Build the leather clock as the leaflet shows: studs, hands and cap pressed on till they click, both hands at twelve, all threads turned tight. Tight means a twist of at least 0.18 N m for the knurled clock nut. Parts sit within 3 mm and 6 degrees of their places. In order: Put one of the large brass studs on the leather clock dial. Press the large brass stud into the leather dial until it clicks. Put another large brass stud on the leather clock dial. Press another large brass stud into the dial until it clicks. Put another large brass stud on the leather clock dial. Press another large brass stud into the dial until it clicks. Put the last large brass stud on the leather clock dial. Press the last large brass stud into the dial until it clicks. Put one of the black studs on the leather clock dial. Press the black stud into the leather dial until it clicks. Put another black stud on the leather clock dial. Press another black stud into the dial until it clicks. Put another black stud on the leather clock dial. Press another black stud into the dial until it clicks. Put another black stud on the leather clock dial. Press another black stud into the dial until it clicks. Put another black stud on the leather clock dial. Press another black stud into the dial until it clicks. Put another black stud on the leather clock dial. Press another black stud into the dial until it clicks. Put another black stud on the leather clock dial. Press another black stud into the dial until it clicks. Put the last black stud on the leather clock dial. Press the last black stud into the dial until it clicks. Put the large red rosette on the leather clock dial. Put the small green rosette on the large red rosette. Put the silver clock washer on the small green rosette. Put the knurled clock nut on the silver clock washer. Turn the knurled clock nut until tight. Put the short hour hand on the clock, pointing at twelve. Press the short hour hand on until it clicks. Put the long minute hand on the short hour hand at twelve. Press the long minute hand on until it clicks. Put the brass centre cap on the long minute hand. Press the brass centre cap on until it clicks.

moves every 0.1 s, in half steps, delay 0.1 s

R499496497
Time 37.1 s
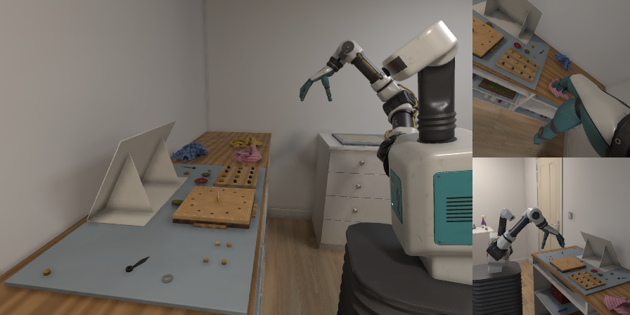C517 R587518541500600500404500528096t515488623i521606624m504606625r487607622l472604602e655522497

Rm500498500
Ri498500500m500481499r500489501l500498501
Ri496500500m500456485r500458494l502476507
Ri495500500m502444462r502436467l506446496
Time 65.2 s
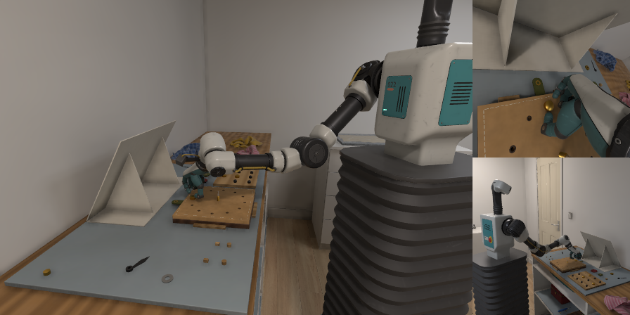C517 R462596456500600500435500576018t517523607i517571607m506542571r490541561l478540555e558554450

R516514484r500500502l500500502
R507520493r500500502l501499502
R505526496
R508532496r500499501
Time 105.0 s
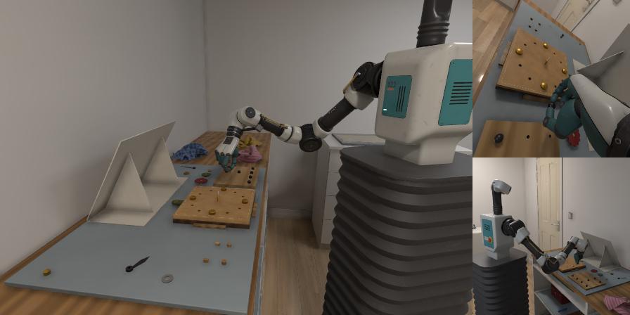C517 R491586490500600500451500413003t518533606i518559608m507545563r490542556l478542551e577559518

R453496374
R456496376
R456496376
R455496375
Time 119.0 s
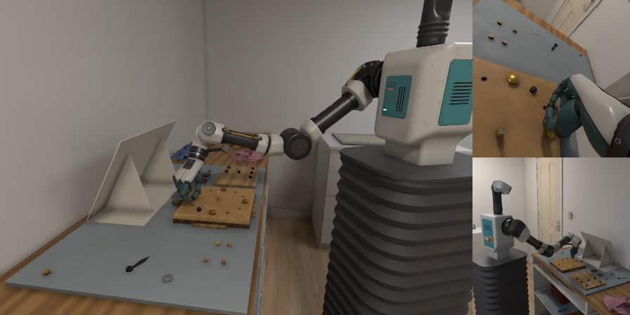C517 R462595445500600500451500413004t518533606i518558608m507545562r490543556l478541551e550551468

R503514495
R502512497
R503506499
hold
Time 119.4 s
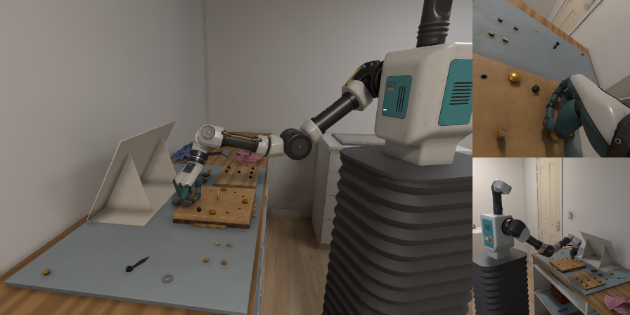C517 R462598444500600500451500413004t518533606i518558608m507545562r490543556l478541551e551551468

hold
hold
R501502498t499503499i501495497
R501508498t500501500i501498499
Rt500499500i500501500
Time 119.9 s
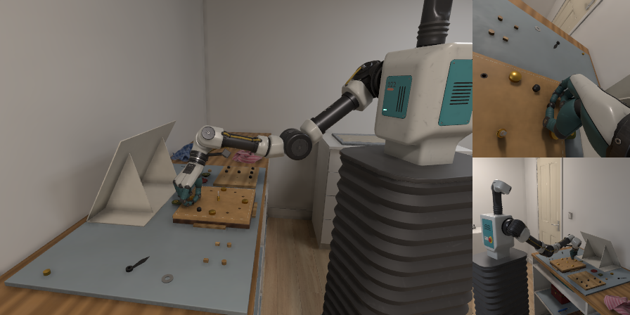C517 R462599444500600500451500413004t518533607i518558608m507545562r490543556l478541551e551552468

Rt500497500i499503500
Rt500495500i499505500
R504494498t500492501i499509499m500499505r500498504l500499502
R504482501t499496500i499507500m500499506r500499504l500498505
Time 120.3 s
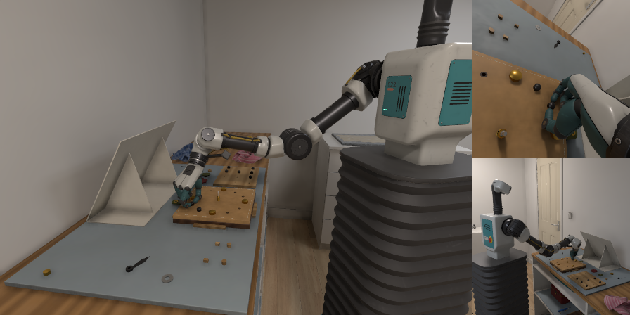C517 R462600444500600500451500413010t518529607i518562608m507545563r490543556l478541551e551551468

R507470504i499504500r500498507l500499504
R512474518t499501499m499500506r500500504
R518488527i500499500m499500505r500500504l501500502
R518506524m500499505r500500502
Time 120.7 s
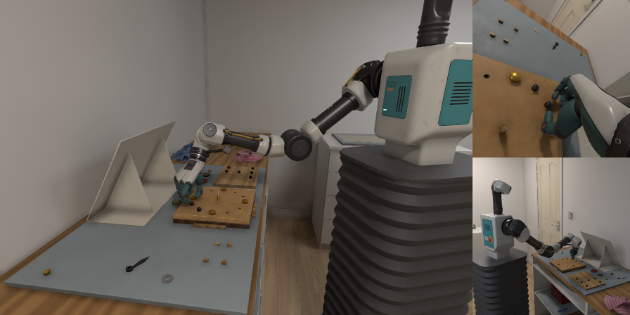C517 R463596447500600500451500413015t517526607i517568608m506544570r490541562l478540556e551553469

R512514515t500501500r500500502
R507520504r500500502l500500502
R505526503m500500501r500500502
R505534503r500499501
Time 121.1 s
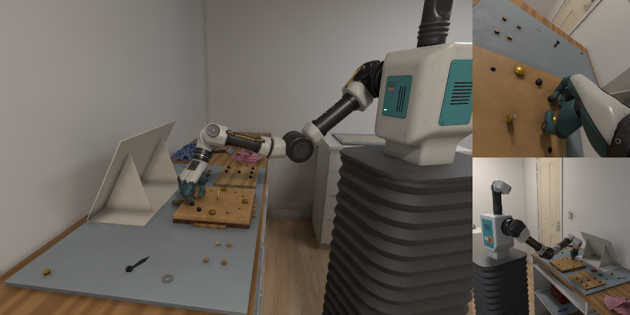C517 R465597449499600499451499413013t517527607i518566606m507543574r490541565l479540558e553555471

R507538504r500499501l500500501
R508536506i499502505
Ri499503506
Ri498503508
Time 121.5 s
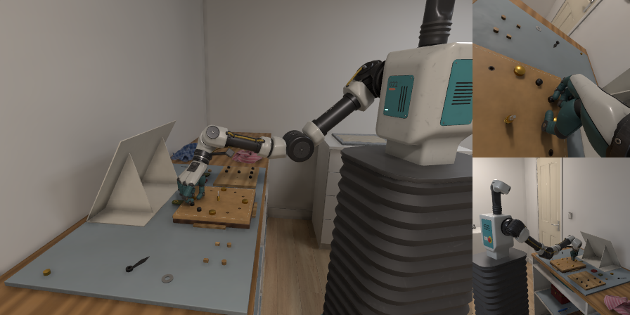C517 R464599448497600498451497413012t517527606i518565603m506543574r490540566l478540559e553554472

Ri498504508
Ri498504509
R510532507i498505509
R508526506i498505509
R508518506i498506509
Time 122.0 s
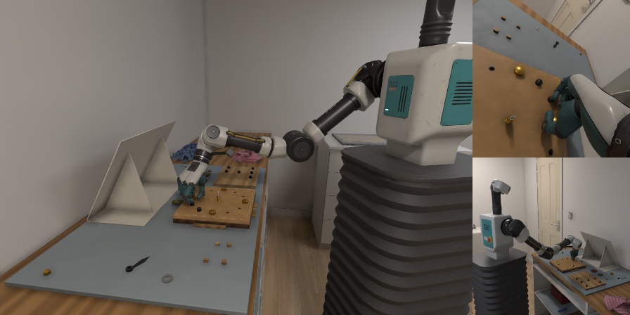C517 R464598448497600498451497413012t517527606i518565605m506543574r490540566l478540559e553555472

R507510504
R505502503
R503494502
R505480503i499505504
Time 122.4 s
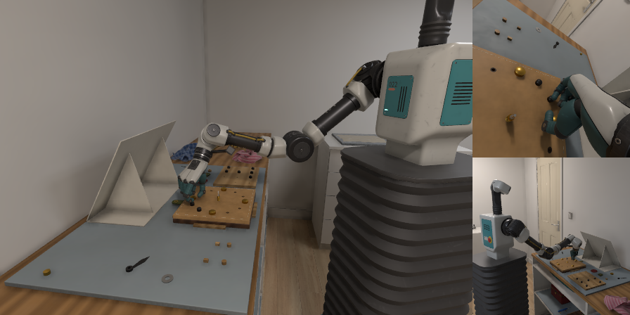C517 R465597449498600498452498413013t517527606i517567610m506543574r490540566l478540559e553555472

R507460504i499504502
R522450525501498498500i500501498
R547456559500492500500i501496495
R568476592500490500500i501496495
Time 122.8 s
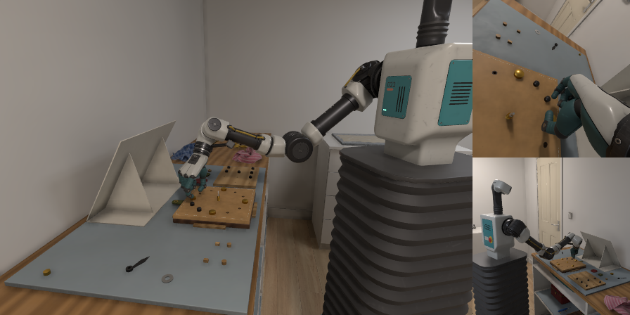C517 R466591451500600500452499412015t517527606i516571613m506543574r490540566l478540559e554555473

R579490607500488500500
R583496612501488498500
R583498612501488498500
R583498612500488500500
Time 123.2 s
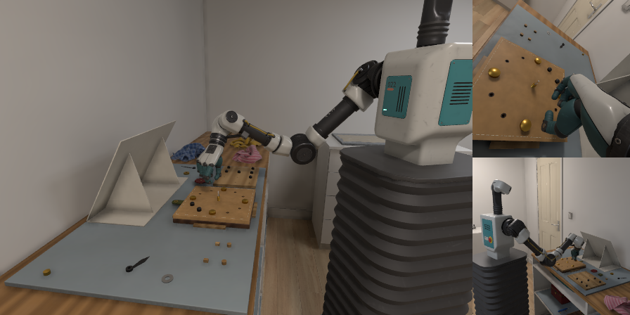C517 R480588471499600500458500409013t517527607i517568608m506543574r490540566l478540559e564562493

R582498611498486499500
R583498612498486499500
R582498614499488497500
R582498611501488498500
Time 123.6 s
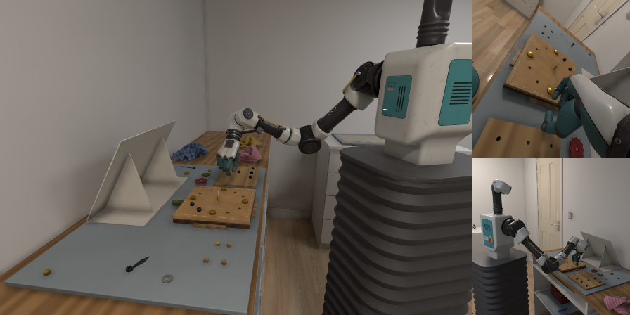C517 R496588493499600500467500406013t517527607i517568608m506543574r490540566l478540559e579557523

R578496606500488500500
R567504589500490500500
R549522567498494499500
R531540540498496499500
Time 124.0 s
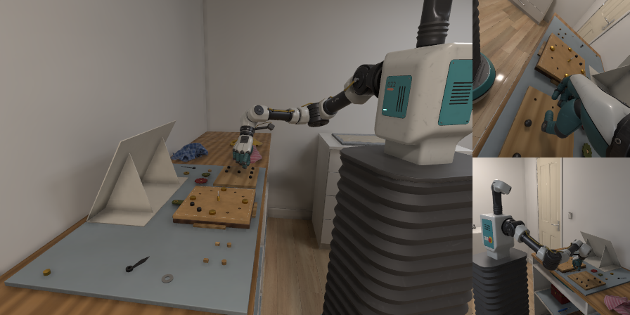C517 R511589513499600500474500403013t517527607i517568608m506543574r490540566l478540559e593533549

R514546519
R504540505
R499528497
R501516498
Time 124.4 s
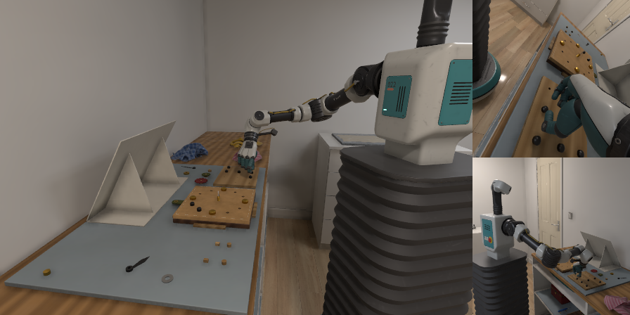C517 R515597519500600499476499403013t517527607i517568608m506543574r490540566l478540559e596532550

hold
hold
hold
R498508499
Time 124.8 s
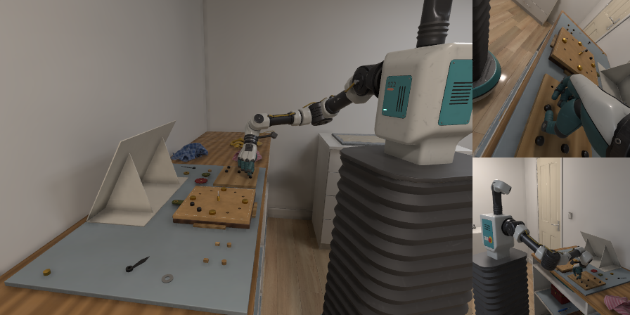C517 R515600519500600499476499403013t517527607i517568608m506543574r490540566l478540559e596535548

R497520498t501503500i501495500
R497524498
R499518497i501494500
R501508498t500503500i501494500
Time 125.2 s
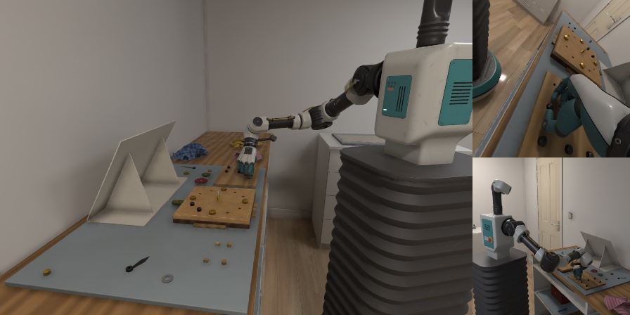C517 R514604519500600499476499403009t518529607i518563608m506543574r490540566l478540559e595539546

Ri500495500
Rt499503500i500495500
Rt500501500i500495500
Rt500500499i500499499
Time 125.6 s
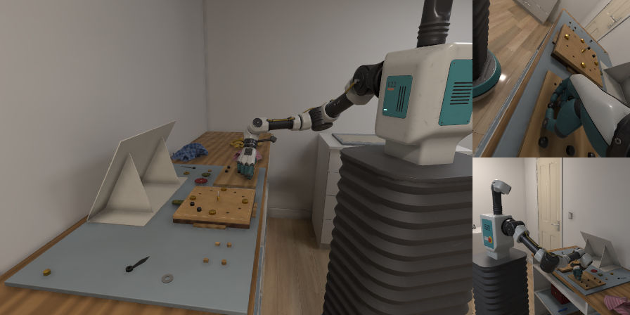C517 R514604519500600499476499403004t517532607i518559608m506543574r490540566l478540559e595540545

Rt501502498i501497498m500500498r500500498l501500499
Rt501505497i501495497m500500497r500500497l501500497
Rm500500497
Rt500505498i501493498m500500497r500500497
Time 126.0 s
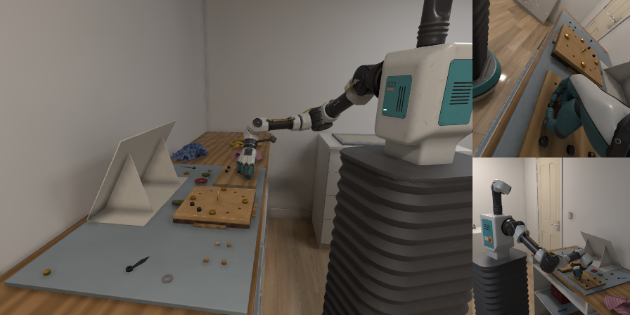C517 R514604519500600499476499403003t518533606i519558607m506544573r490540565l479540558e595540545

Rm500500497r500500497l500500498
R501500498m500500497l500500498
R501498498i501493497m500500497r500500497l500501498
R501494498
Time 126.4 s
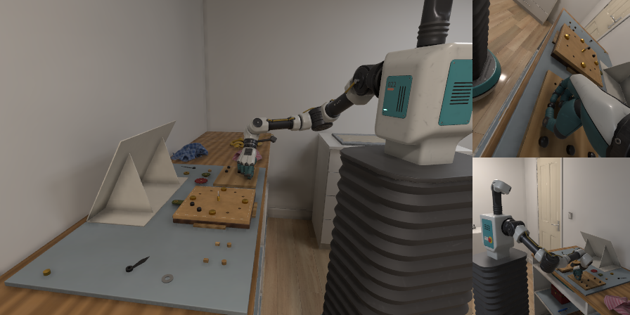C517 R514604519500600499476499403003t518533606i518558608m507544569r490540561l479540555e595540545

R501486498m500500497r500501497l500501498
R501480498
R501468498m500500497r500501498l500501498
R499452497
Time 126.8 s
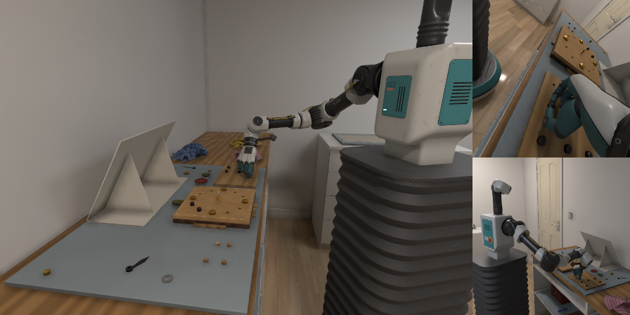C517 R515602519500600499476499403003t518533606i518558608m507544565r490541558l478541553e595538546

R483444479m500501498r499501498l500501498
R459450453500502500500
R434468426500504500500
R418482410m500501499r500502499
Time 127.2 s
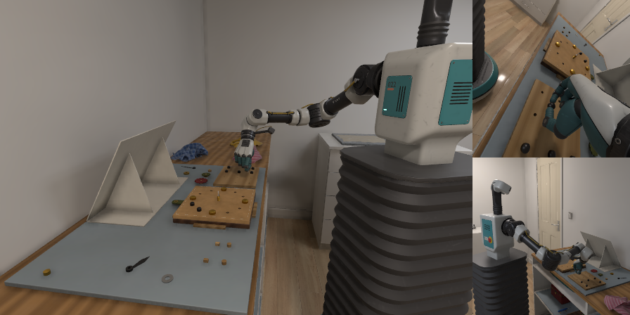C517 R510593514499600499475499403003t518533606i518558608m507545563r490542556l478542551e593537546

R411494403501504498500
R412496402500504500500
R414496403502506501500
R414496405
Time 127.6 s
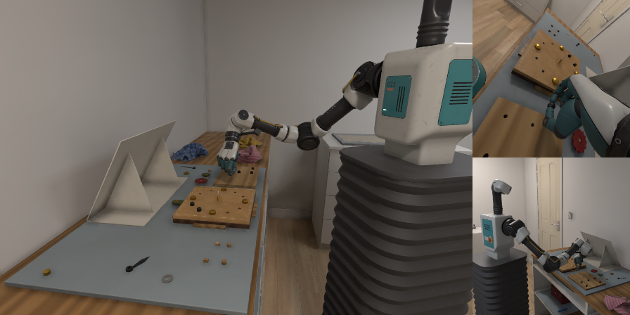C517 R492592496500600499472499404004t518533606i518558608m507545562r490543556l478542551e576556522

R414496405502504501500
R414496405502504501500
R423496414502504501500
R435496425501504503500
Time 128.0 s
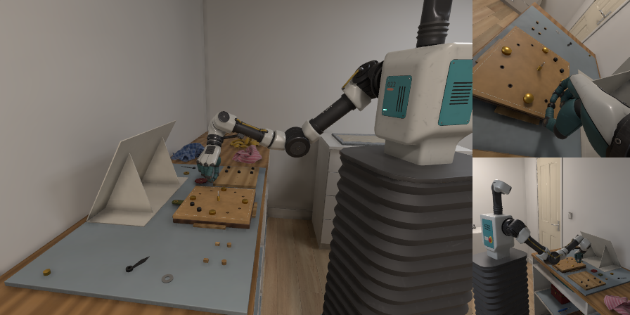C517 R475592477501600500469500405004t518533606i518558608m507545562r490543556l478542551e559557497

R452500446501504503500
R470508465
R485512483
R497512493
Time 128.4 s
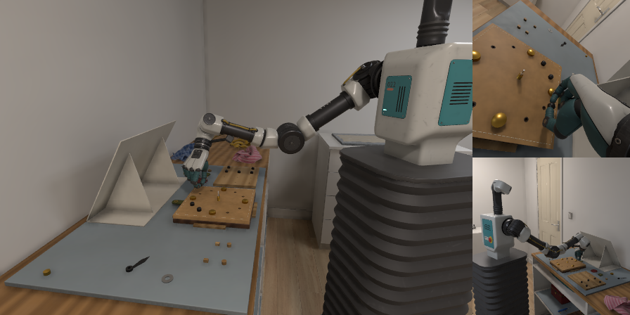C517 R466593468500600500468500405004t518533606i518558608m507545562r490543556l478542551e549550484

R501508498
hold
hold
hold
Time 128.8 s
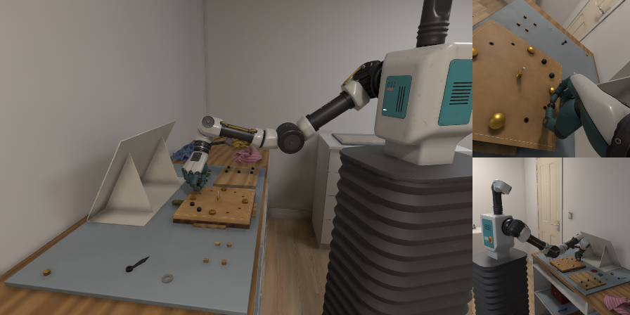C517 R465595467500600500468500405004t518533606i518558608m507545562r490543556l478542551e549550483

R504502498
R505510496
R505514496
R502512497
R501506498
